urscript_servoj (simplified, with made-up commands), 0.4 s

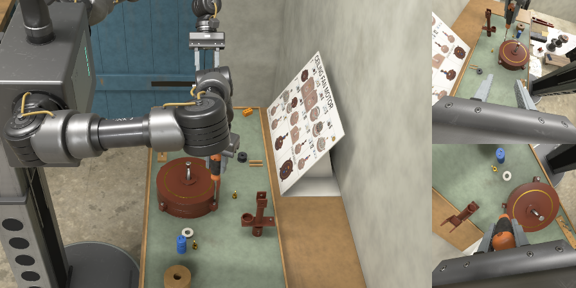R joints 105 14 -107 107 -73 9 119, 481 -93 215, 1 1 -100, -90 44 0, 33. L joints 70 61 -55 115 -72 25 60, 462 244 289, 1 -71 -71, -100 -1 0, 46. Torso joints 810. Base. Camera 405 -1148 1294, 5 73 -69, 100 -4 4
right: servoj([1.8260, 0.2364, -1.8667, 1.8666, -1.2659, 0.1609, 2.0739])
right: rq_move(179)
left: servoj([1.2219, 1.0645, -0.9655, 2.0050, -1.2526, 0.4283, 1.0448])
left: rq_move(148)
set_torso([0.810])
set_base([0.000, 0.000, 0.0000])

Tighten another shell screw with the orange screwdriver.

right: servoj([1.8726, 0.2226, -1.9393, 1.8680, -1.1889, 0.1980, 1.1591])
right: rq_move(254)
left: servoj([1.2210, 1.0661, -0.9649, 2.0073, -1.2515, 0.4281, 1.0455])
set_base([0.000, 0.000, -0.0001])
